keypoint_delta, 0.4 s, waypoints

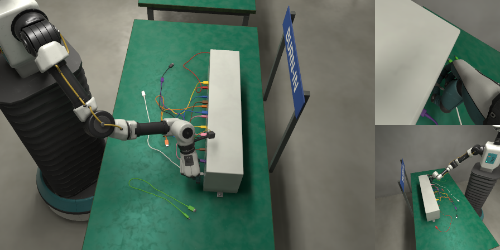R 86 1302 665, 25 96 9, 3 9 -100, 2, tips 18 35 107, 18 57 108, 6 45 62, -10 43 55, -22 42 50. Base. Camera 1344, 3 82 57, 100 -3 0

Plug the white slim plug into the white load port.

R502499511505502477502499485t503521486i504483488m500500500r500500500l501500502 B500500500
